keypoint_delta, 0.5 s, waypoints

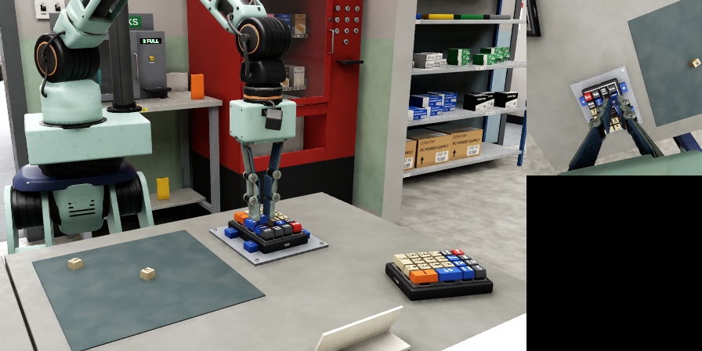R -1 314 872, -1 100 -1, -89 -1 -46, 15. Camera 385, 0 28 96, 100 0 0

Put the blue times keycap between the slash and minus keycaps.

R515503503496499499506500500
